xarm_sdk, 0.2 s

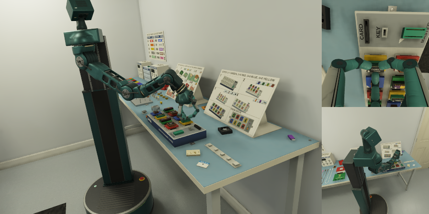R 382 520 77, -2 0 -100, -22 -98 1, 20, tips 0 -18 135, 15 9 137, -17 10 137. Base. Camera 1408 331 509, -95 6 -32, 10 99 -11
arm.set_servo_cartesian([381.9, 520.1, 77.1, 179.6, 1.2, -12.4])
arm.set_gripper_position(114)
arm.move_thumb(0.0, -18.3, 135.5)
arm.move_index(14.7, 8.5, 136.7)
arm.move_middle(-16.8, 9.7, 136.9)
base.move(0.0, 0.0, 0.0)

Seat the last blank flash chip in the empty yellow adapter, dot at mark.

arm.set_servo_cartesian([380.5, 519.6, 74.3, 179.7, 1.6, -12.5])
arm.set_gripper_position(28)
arm.move_thumb(0.0, -17.6, 135.0)
arm.move_index(11.6, 7.0, 135.3)
arm.move_middle(-12.2, 6.9, 134.5)
